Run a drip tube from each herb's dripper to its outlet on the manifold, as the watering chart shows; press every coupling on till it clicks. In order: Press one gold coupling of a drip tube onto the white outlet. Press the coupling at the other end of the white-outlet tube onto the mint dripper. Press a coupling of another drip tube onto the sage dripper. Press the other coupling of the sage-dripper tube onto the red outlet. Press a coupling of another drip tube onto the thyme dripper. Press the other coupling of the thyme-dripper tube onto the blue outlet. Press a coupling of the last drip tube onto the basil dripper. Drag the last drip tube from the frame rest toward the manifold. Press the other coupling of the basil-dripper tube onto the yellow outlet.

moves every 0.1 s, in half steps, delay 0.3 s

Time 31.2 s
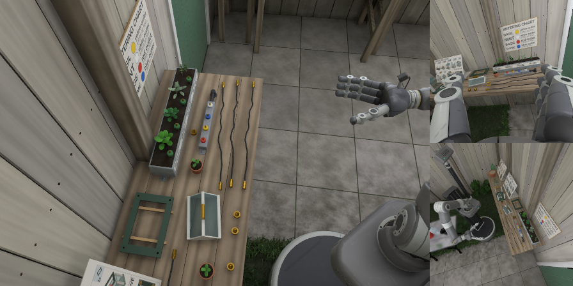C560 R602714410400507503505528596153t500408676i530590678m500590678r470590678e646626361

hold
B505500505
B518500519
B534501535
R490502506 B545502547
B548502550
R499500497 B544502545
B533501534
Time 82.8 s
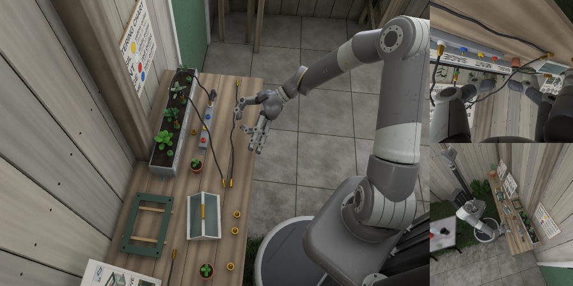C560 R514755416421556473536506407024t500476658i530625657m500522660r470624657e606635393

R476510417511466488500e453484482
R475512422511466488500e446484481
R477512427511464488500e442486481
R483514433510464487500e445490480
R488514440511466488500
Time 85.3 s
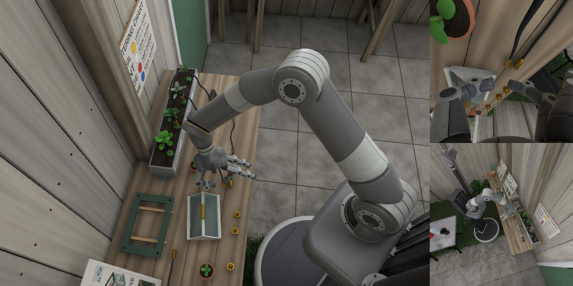C560 R495773364522592469595487530024t500476658i530625657m500522660r470624657e542635367

R506510506510488510500
R509512505514486512500
R509512508515484513500
R508512509517482514500
R508514509518482513500
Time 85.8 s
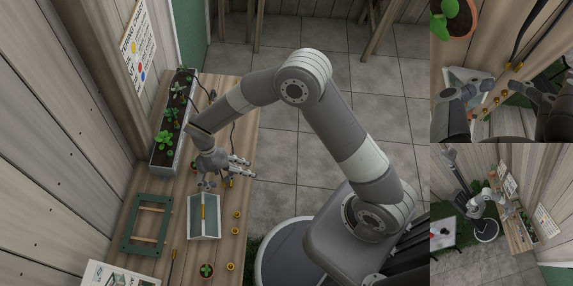C560 R496775365518595476593491536024t500476658i530625657m500522660r470624657e543633365

R508516507516486512500
R505518507513488510500
R501522510
R499524511503498502500
R496522507
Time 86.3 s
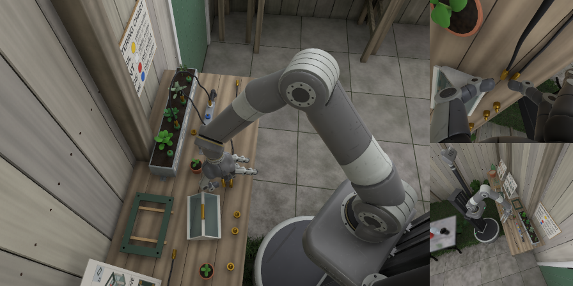C560 R498780368510599492587495548024t500476658i530625657m500522660r470624657e543629360

R498514503
R499506502
hold
hold
Rt500504500m500496500
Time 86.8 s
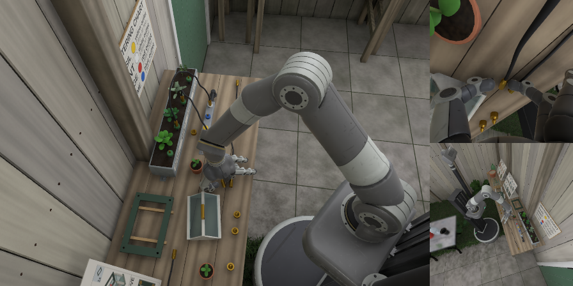C560 R497784370509599494587495549024t500476658i530625657m500522660r470624657e541631361

Rt500505500m500495500
Rm500495500
Rt500504500m500495500
Rt500503500m500495500
Rt500503500m500495500
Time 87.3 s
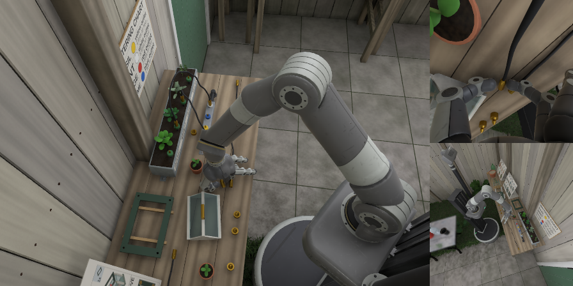C560 R497784370509599494587495549016t500479658i530625657m500518660r470624657e541631360

Rt500499499m500499499
Rt500506496i500496503m500488493r500498502
Rt500514491i500493506m500477484r500495504
Rt500519488i500493506m500471479r500491507
Ri500492506m500473481r500492507
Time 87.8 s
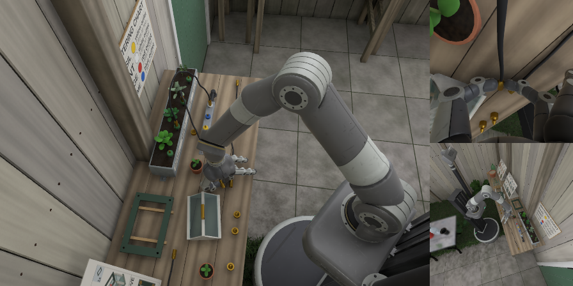C560 R497784370509599494587495549010t500481658i530624658m500514660r470624658e541631360

Rt500519488i500492506m500471480r500492506
Ri500492506r500492506
Ri500492505r500492505
Rt500519488i500492505r500492505
Ri500492505r500493504
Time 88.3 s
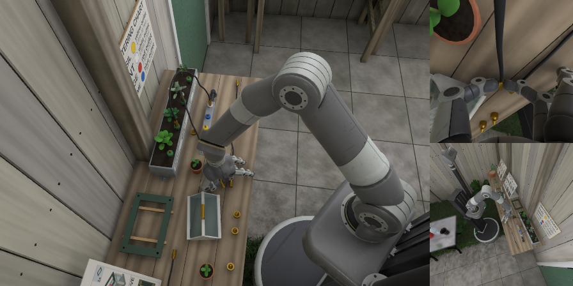C560 R497784370509599494587495549007t500483657i530612667m500512659r470612667e541631360

R500494500i500492505r500493504
R500488500
R502478497r500495502
R504470498
R502466504501498503500r500497501
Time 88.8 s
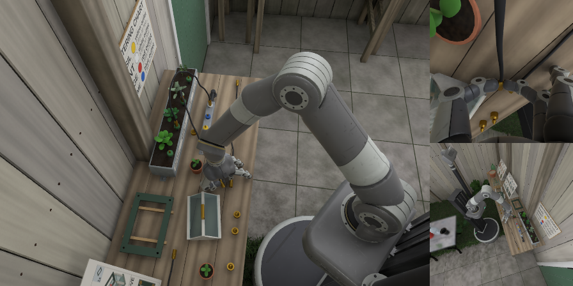C560 R497784370509599494587495549007t500483657i530602673m500513659r470602673e541631360

R499468511503496506500r500496502e530478501
R498472524505492512500e533476503
R496474535508488518500e535474499
R495476545512486523500e538474501
R493480553515484527500
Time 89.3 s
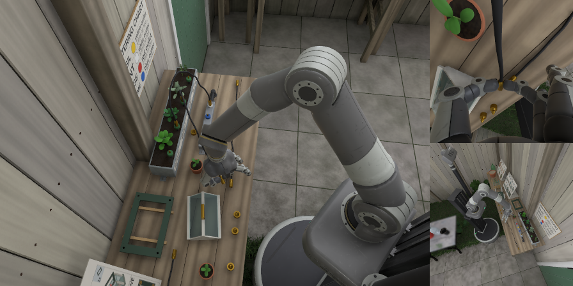C560 R497775372504600496585499552007t500483657i530599675m500513659r470595676e548624359

R491482560515484527500
R490484561516486528500
R488488562518486529500
R487490559518484529500
R485492556519486527500
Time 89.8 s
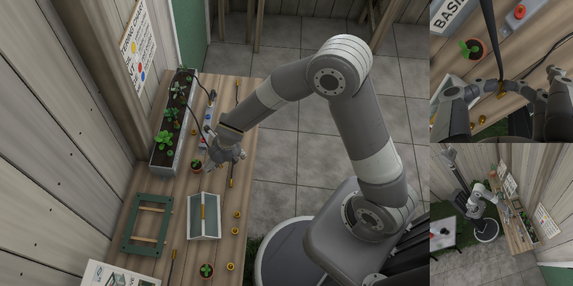C560 R494770387479597509576510564007t500483657i530599675m500513659r470594677e558619360

R485494551519488527500
R481496546522488526500
R481496542522488526500
R479494537524488527500
R480494535525490525500e468520500
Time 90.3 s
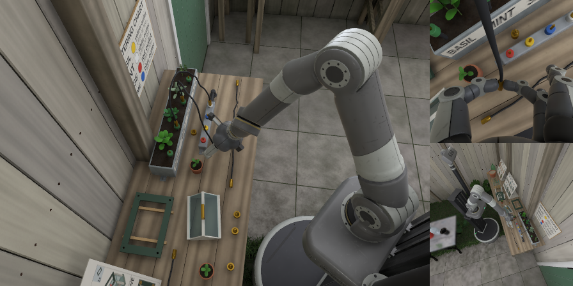C560 R489767402454586521563515576007t500483657i530599675m500513659r470594677e560620364

R480494528525492525500
R478492522526492526500
R481492521527492525500
R481494517526494524500
R483496513522494522500
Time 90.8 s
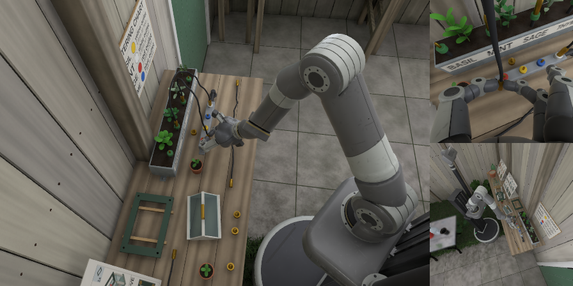C560 R484765411435569532552511584007t500483657i530599675m500513659r470594677e555624365

R485498510520496518500
R491498508513498514500
R494500503508498509500
hold
hold
